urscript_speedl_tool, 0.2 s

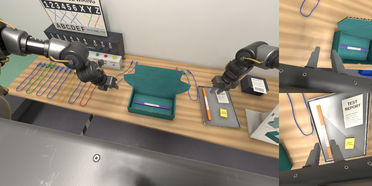R 454 613 391, 0 100 0, 99 0 -11, 28. L -146 563 392, 28 92 29, 94 -20 -26, 30. Base. Camera 742, 0 85 53, 100 0 0

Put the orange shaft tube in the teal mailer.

speedl(in_tool([-0.019, 0.001, 0.095, 0.00, 0.00, 0.00]), a=5) # right
rq_move(190) # right
speedl(in_tool([0.000, 0.000, 0.000, 0.00, 0.00, 0.00]), a=5) # left
rq_move(186) # left
set_base([0.000, 0.000, 0.00])
